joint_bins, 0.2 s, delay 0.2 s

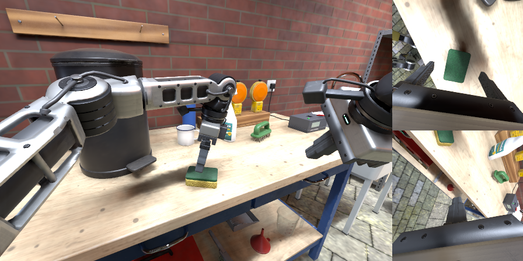R joints 146 34 -123 110 -73 51 -36, 481 -84 174, 55 26 -79, 78 17 60, 0. L joints 113 19 -107 64 -74 102 -37, 534 168 85, -4 21 -98, 98 21 0, 104. Torso joints 312. Camera 127 33 326, 88 33 -34, 35 -94 0

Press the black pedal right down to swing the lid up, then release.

128 128 128 128 128 128 128 0 121 131 126 135 124 120 132 222 128
